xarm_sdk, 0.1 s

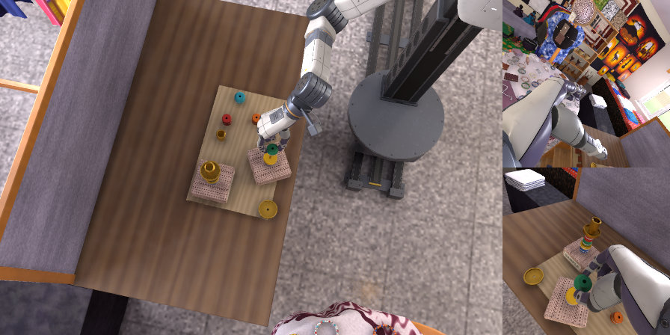R 548 -543 187, 30 11 -95, 37 -93 1, 15, tips 17 26 124, 16 67 125, 6 45 63, -10 42 56, -22 42 51. L 586 18 552, 25 -95 -20, -97 -26 -2, 96, tips 15 12 123, 21 -106 124, 4 -106 125, -13 -107 122, -28 -104 102. Camera 947 -542 1409, -26 -4 -96, -20 98 2
right.set_servo_cartesian([548.2, -542.6, 187.4, 179.2, -18.4, 22.1])
right.set_gripper_position(129)
right.move_thumb(16.6, 26.3, 124.4)
right.move_index(16.2, 67.2, 125.0)
right.move_middle(6.3, 44.7, 63.1)
right.move_ring(-10.3, 42.1, 56.1)
right.move_little(-21.8, 41.8, 50.7)
left.set_servo_cartesian([586.2, 18.4, 551.8, -175.6, -78.3, -79.6])
left.set_gripper_position(850)
left.move_thumb(15.0, 12.0, 123.1)
left.move_index(21.1, -105.6, 124.2)
left.move_middle(4.0, -106.2, 125.3)
left.move_ring(-12.6, -106.9, 121.5)
left.move_little(-28.1, -104.4, 102.2)

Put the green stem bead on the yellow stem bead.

right.set_servo_cartesian([547.9, -542.9, 183.7, 179.1, -18.5, 22.1])
right.set_gripper_position(1)
right.move_thumb(18.9, 48.0, 118.1)
right.move_index(18.6, 46.7, 118.2)
right.move_ring(-10.5, 42.3, 55.9)
right.move_little(-21.4, 41.7, 50.6)
left.set_servo_cartesian([585.9, 18.3, 551.6, -175.5, -78.3, -79.6])
